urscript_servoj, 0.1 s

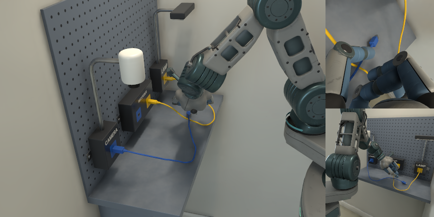R joints 39 -62 19 128 52 25 157, 545 -217 905, 25 -67 -70, -94 -35 0, 26, tips 0 -25 157, -14 0 131, 0 20 158, 23 0 97. Torso joints 536. Base. Camera 208 717 1464, 38 -78 -50, -91 -40 -7
servoj([0.6738, -1.0804, 0.3306, 2.2281, 0.8999, 0.4288, 2.7341])
rq_move(214)
set_thumb([0.000, -0.025, 0.157])
set_index([-0.014, 0.000, 0.131])
set_middle([0.000, 0.020, 0.158])
set_ring([0.023, 0.000, 0.097])
set_torso([0.536])
set_base([0.000, 0.000, 0.0000])

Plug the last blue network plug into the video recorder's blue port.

servoj([0.6847, -1.0474, 0.4436, 2.2008, 0.9029, 0.3287, 2.7659])
set_thumb([0.000, -0.025, 0.158])
set_index([-0.017, 0.000, 0.129])
set_middle([0.000, 0.021, 0.158])
set_ring([0.023, 0.000, 0.099])
set_base([0.000, 0.000, -0.0002])
